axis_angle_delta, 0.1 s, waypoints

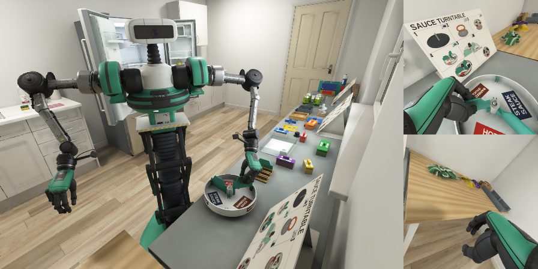R 350 -405 136, 18 -3 -98, 97 -17 18, 29, tips 15 25 124, 23 69 125, 7 69 126, -10 40 66, -22 39 60. L 386 305 98, 1 -46 -89, -99 -12 5, 0, tips 14 -37 124, 24 -51 126, 6 -54 125, -10 -42 58, -22 -41 52. Base. Camera 1007 -52 674, -87 24 -43, 28 96 -4

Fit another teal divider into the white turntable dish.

right position: 0.0 0.0 0.0; gripper: 2.9; thumb: 0.0 0.1 0.0; middle: 0.0 0.0 0.0; ring: 0.0 0.0 0.0; little: 0.1 0.1 -0.2
left position: 0.0 0.0 -2.6; thumb: 0.1 -0.9 -0.2; index: 0.0 0.0 -0.1; middle: 0.0 0.4 -0.2; ring: 0.0 0.1 0.0; little: 0.1 0.0 0.0
base: 0.0 0.0 0.0
